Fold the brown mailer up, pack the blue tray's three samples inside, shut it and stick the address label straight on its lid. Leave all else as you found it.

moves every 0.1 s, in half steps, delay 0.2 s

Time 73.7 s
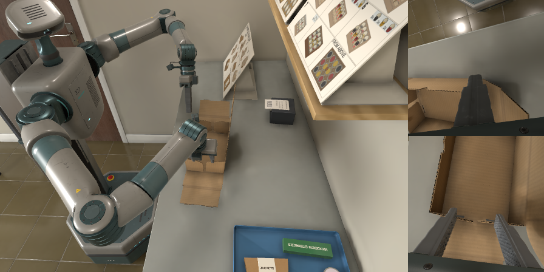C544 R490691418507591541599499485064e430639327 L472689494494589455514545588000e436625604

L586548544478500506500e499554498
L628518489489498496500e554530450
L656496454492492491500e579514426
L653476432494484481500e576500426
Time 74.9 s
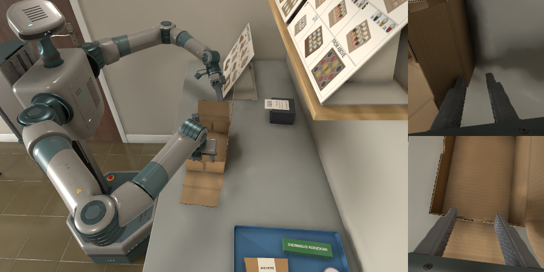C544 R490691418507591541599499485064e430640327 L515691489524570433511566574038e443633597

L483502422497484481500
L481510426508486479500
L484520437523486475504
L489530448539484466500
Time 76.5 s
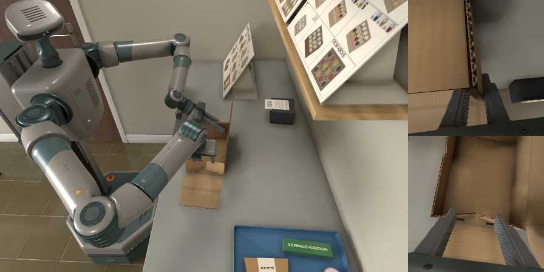C544 R490692418507591541599499485064e430640327 L514700471581556484517504598021e462638563

L504550520510496505490
L506556522
L504564523511496509500
L506566522
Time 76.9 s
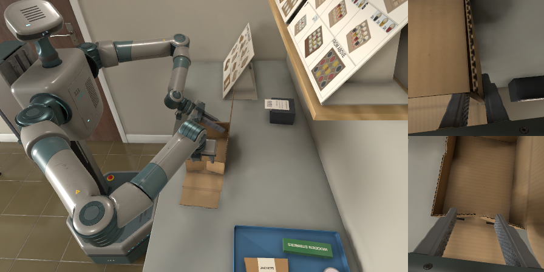C544 R490692418508591541599499485064e430640327 L514700471582554483517504598020e462639563

hold
hold
hold
hold
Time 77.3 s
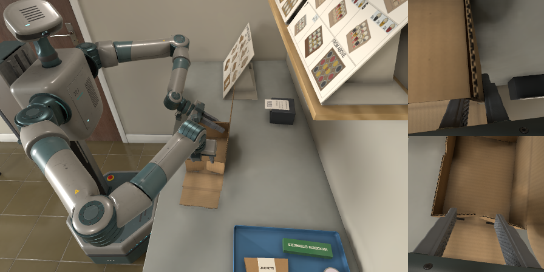C544 R490692418508591541599499484064e430640327 L514700471583553483517504598020e462640563

L506566522512496514518
L507566523518496511500
L514530519518496503500
L514522522519496494500
L515520524519494491500
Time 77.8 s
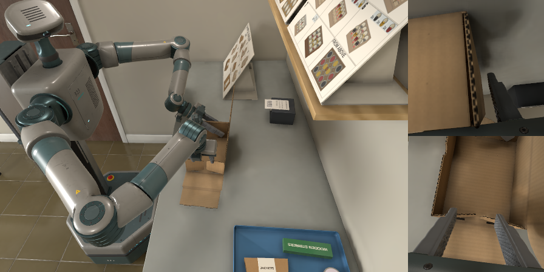C544 R490692418507591541599499485065e430640327 L514705471581557485517501598040e462640562

L515522524518494493500
L515520524
L511508522506490500500
L507488520499490508516
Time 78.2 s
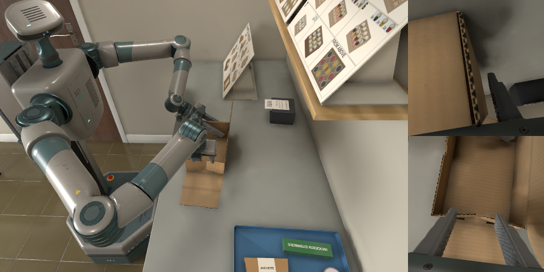C544 R490692418507591541599499485064e430640327 L514705471581557487520494598040e463639561

L485456516498490528500e496472517
L455418510502492548500e496460520
L433396505508494567500e498464515
L423398506512498577500e503468495
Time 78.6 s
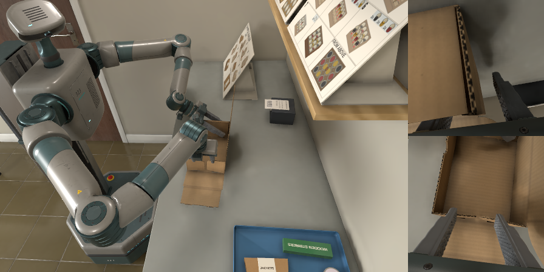C544 R490692418507591541599499485064e430639327 L513701474576564489516498599056e462635563

L434418507511500567500e507470486
L456450504506502543500e505480488
L477476501e502492493
hold
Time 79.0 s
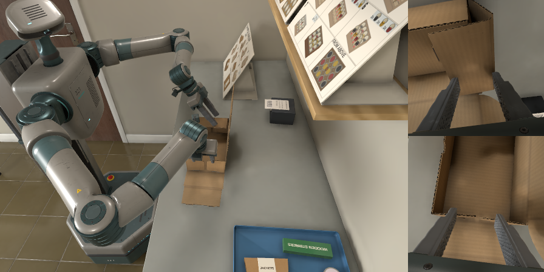C544 R490692418507591541599499485064e430639327 L502686474545589494515500599056e463630563

hold
hold
hold
hold
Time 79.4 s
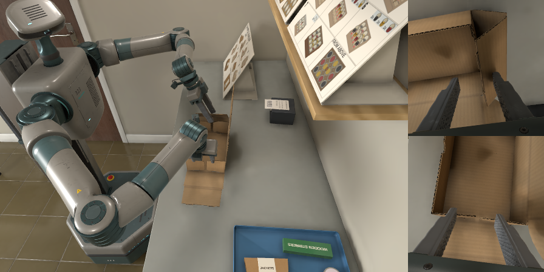C544 R490692418507591541599499485064e430639327 L501684474541591494515500599056e463629562

L500500503
L498500504
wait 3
R497516500 L507476508489498502500
R497518500 L516458515476496503504
L529462525457496503500
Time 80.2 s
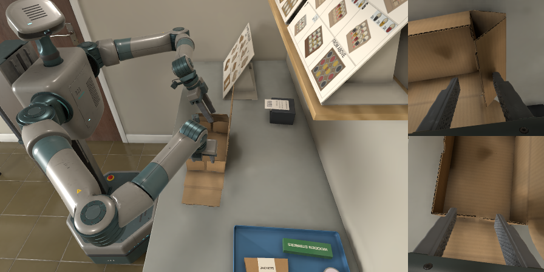C544 R490692418507591541599499485064e430639327 L501684475541591494515500599056e462629563

L538486531444498503500
L546504534436498506500
L547510536433498505503
L549510535433498505500
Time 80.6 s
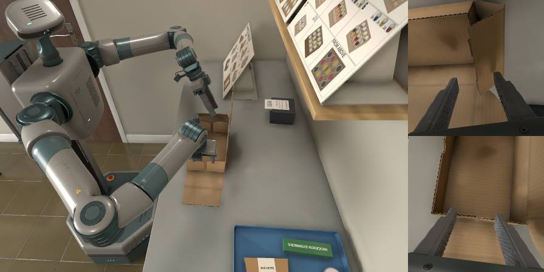C544 R490692418507591541599499485064e430639326 L505679478540588472513525596060e454636580

R497518500 L545514533436498503500
L532538525454498503500
L517562514473498500500
L506566500487496498500
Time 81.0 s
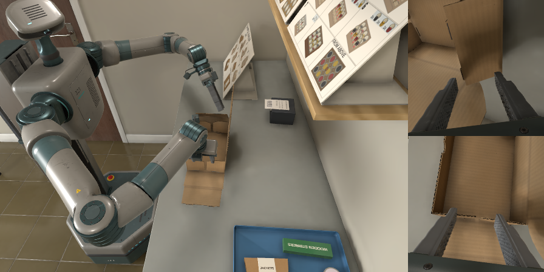C544 R490692418507591541599499485064e430639326 L513681484538572442511559580063e442650595

L499552490492494494497
L495526473
L492506454502498496492
L490494440
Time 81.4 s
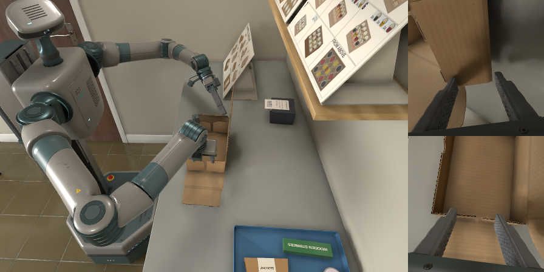C544 R490692418507591541599499485064e430639326 L515691485541565436510566575060e438658596

L490496440504498499484
L491506450512494492500
L493518461523488480517
L496530471541484467500
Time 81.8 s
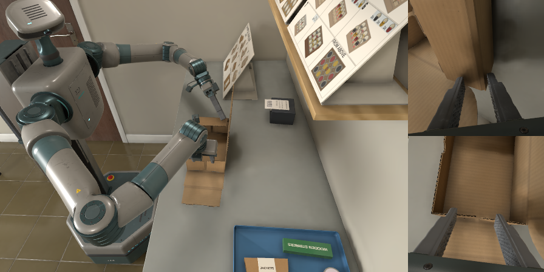C544 R490692418507591541599499485064e430639327 L514691475543566439510564576037e443659589

L503536482551482458500
L505538493556482454496
L505540503554484453490
L505536512557490453491
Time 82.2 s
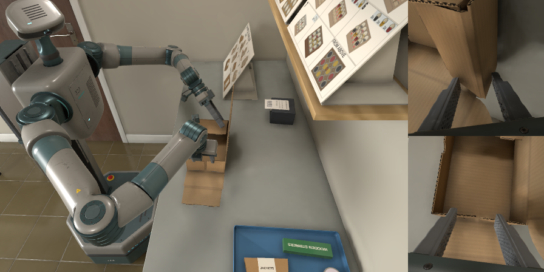C544 R490692418507591541599499485064e430640327 L513696471559569458513543589053e450662578

L503530516558494457482
L504518520545496469500
L503512519525498486474
L503508521
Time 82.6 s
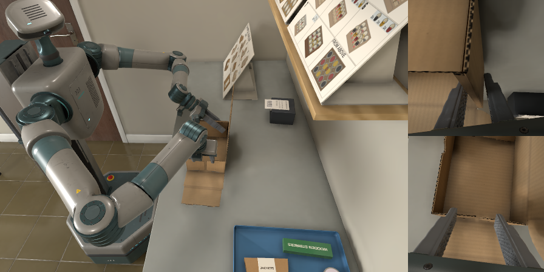C544 R490692418507591541599499485064e430640327 L514702472578560484515507599026e455664567

hold
hold
hold
hold
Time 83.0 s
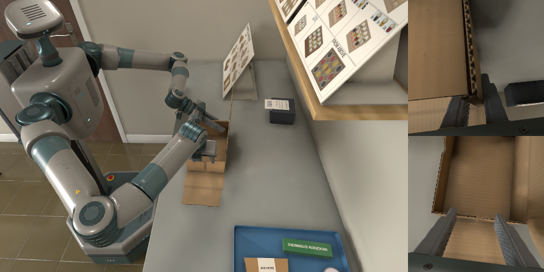C544 R490692418507591541599499485064e430640326 L514701474580558487514503599013e455664567

L501514504
hold
hold
L501526504e501496502
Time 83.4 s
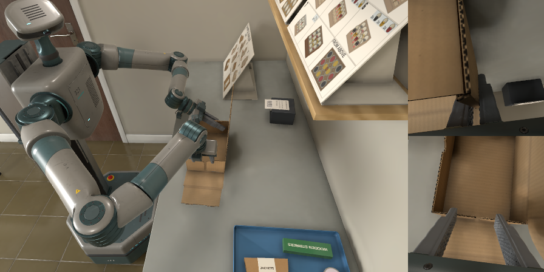C544 R490692418507591541599499485064e430640327 L514701475581558489514500599009e455663567

L501536504501500502508e503492500
L501538504
hold
L501532504e500496503
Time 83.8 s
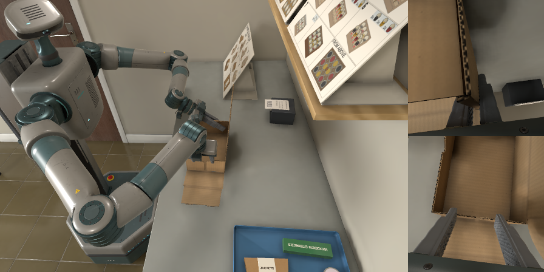C544 R490692418507591541599499485064e430640327 L514703475581558489513499599010e456661566

L501534504e504488499
Le504488499
R498518501
hold
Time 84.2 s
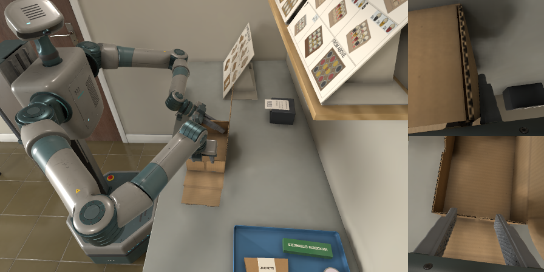C544 R490692418507591541599499485064e430640327 L514705475580559489514500599010e457658566

hold
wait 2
L504520505500500497529
L505518506506500495500e505494493
L509512508511500491500e512474487
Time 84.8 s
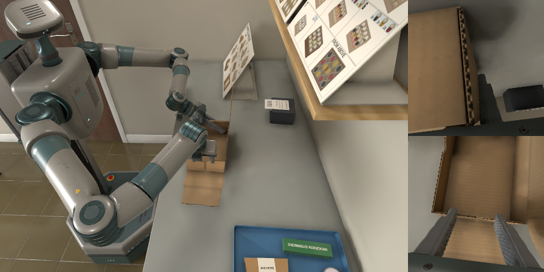C544 R490692418507591541599499485064e430640327 L514706475580560489514500599012e457658566

L511510509512500487500e518458479
R498518501 L511512509512500487500e519454476
L511514509508500488500e511474482
Le505492488
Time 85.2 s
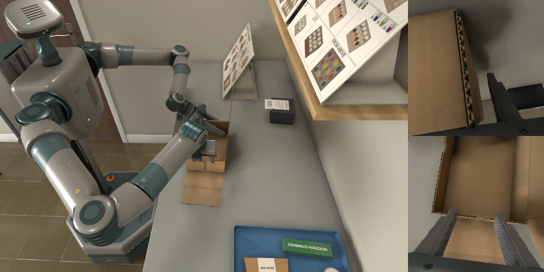C544 R490692418507591541599499485064e430640327 L514706475580559492514494599039e460650563

hold
L508514506
L505496503495498497500
L498476501490498506518
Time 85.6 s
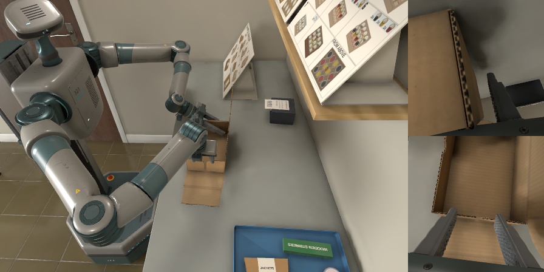C544 R490692418507591541599499485064e430640327 L514706476581559494514491599039e461646562

L480444499491498526500e499464520
L453416498495498546500e502436514
L435400501503498564500e505430503
L427400505508498573500e509426489
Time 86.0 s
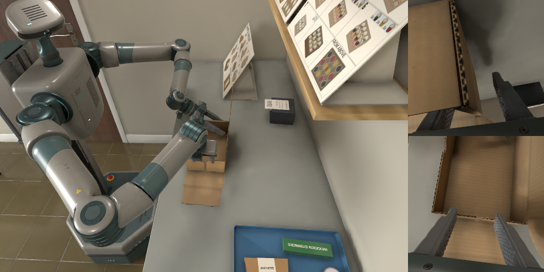C544 R490692418507591541599500485063e430640327 L513701476575566492514497599057e461641565

L435418504507500566500e508440485
L456446501504502544500e505460490
hold
hold
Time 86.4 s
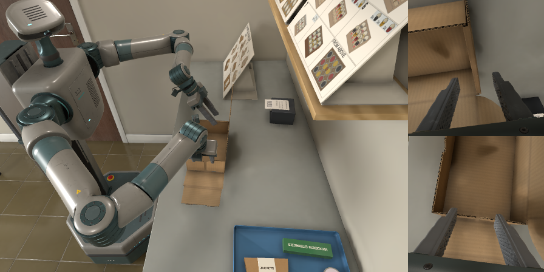C544 R490692418507591541599500485064e430640327 L502685476543590494513500599057e462630563

hold
hold
R499516511 L490498464504500523500
R501510520 L479500428508500546503
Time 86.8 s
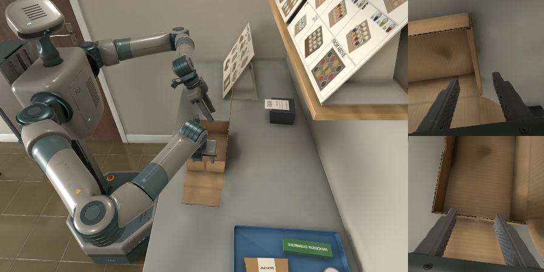C544 R490692418507591541599500485064e430639327 L501684476540591494514500599057e463630563

R501492520 L474514406510500557500
R500472506497496500500 L475534413509500553512
R499460477492474494500 L481564439507500539500
R496458450486448491488 L487588464503500524509
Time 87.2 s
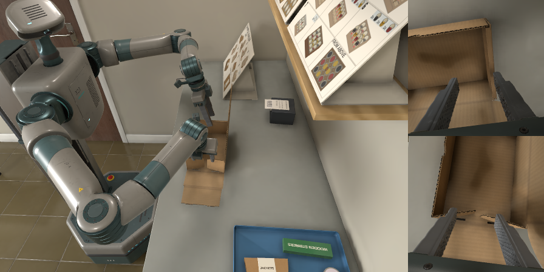C544 R490692420506591541599500485065e432639328 L498685464517599498514500599070e467629545

R495468427482430489500 L491610484502500511500
R494478417480424489478 L495616494
R492492414478422487500 L499594498
R488502413480422486488 L498564501
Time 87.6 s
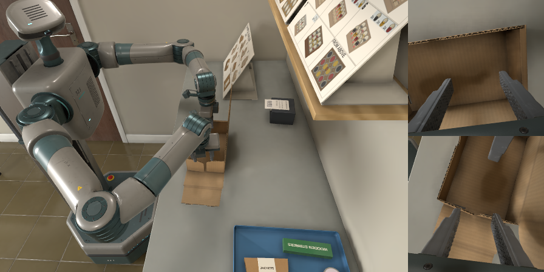C544 R490686411500594535599494514041e431635328 L497700458502600500514500599079e468639538

R483510414480420486500 L498534501
R482512412480420486488 L497522503
R485518412480420489500 L497524503
R487524416480420489484e483494486
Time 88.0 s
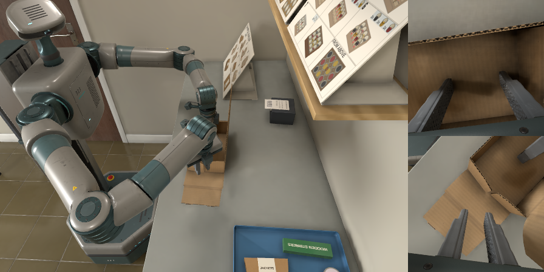C544 R489686396496597523581490558017e429634325 L497709457502600500514500599079e468643538

R488536423481420490500
R491550431481420490500
R491572441482424495500
R493586453483430496500
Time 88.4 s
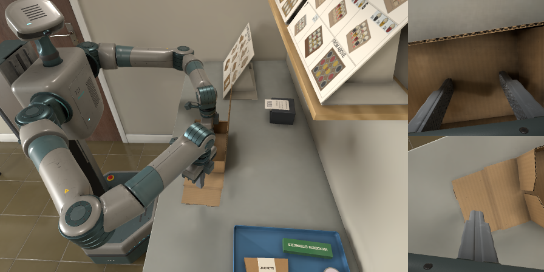C544 R487691382495599510545494589000e425634322 L497710457502600500514500599079e468643538

R495584470487448498500
R497568484493468498500
R499542496
hold
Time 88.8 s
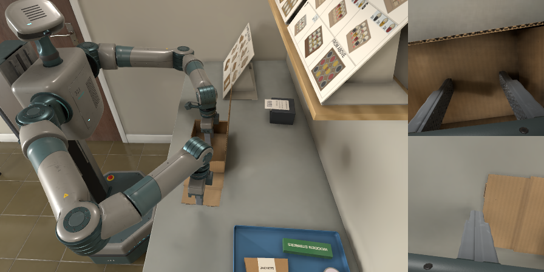C544 R486704374496600499509501600000e423639321 L497710457502600500514500599079e468643538

R500504500
hold
hold
hold
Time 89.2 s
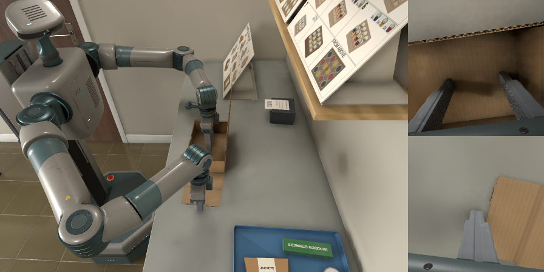C544 R486708374497600499505502600000e423640321 L497710457502600500514500599079e468643538

R501506504
R501512510
R502512514
R502506517
R502500514
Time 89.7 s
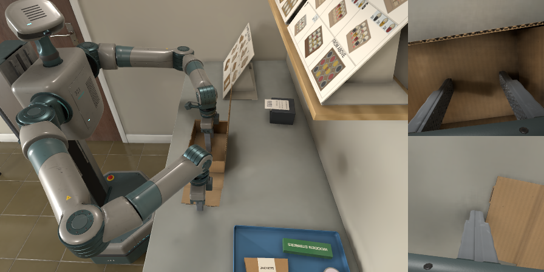C544 R486710375497600499505502600000e423641321 L497710457502600500514500599079e468643538

R502498511500500497500
R501498507500500484500
R501496507501500470500
R501494507500498460500
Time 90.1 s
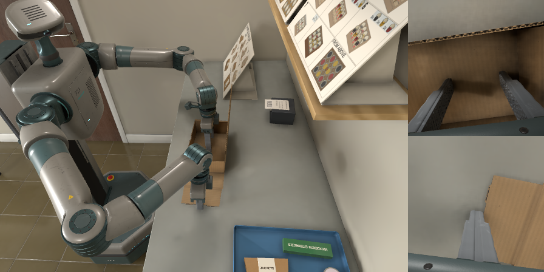C544 R486710376501600498506502600000e423641321 L497710457502600500514500599079e468643538

R501494507501500459500
R499494508502508472500 L497524503500500500500
R498494510505516485500
R498496510506522495500 L497524503
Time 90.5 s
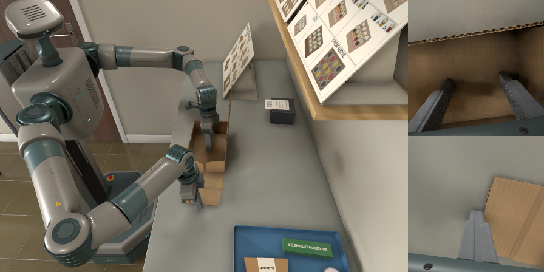C544 R486709376522598498509501600000e415642316 L497710457502600500514500599079e468643538

R498496510509522498500
R498490510521516497500
R498482513534508494500
R500472516545502490500
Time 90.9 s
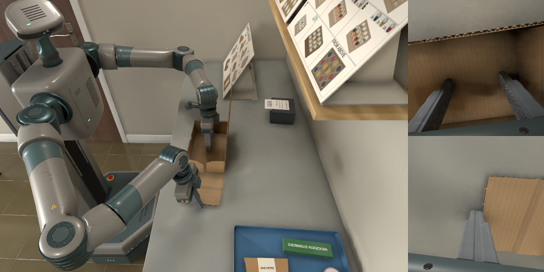C544 R486709376523597499520496598000e413642314 L497710457501600500514500599079e468643538

R500466518546500489500
R500472516533500492500
hold
R499492511
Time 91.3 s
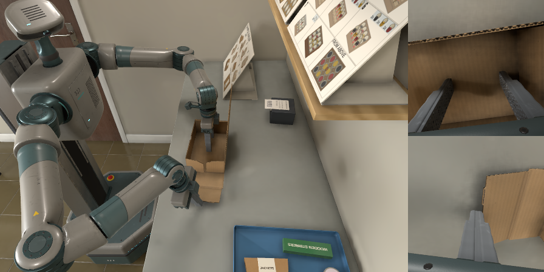C544 R486704377528593522520472594000e402641309 L497710457501600500514500599079e468643538

R499498508e499494498
hold
R499500508
hold
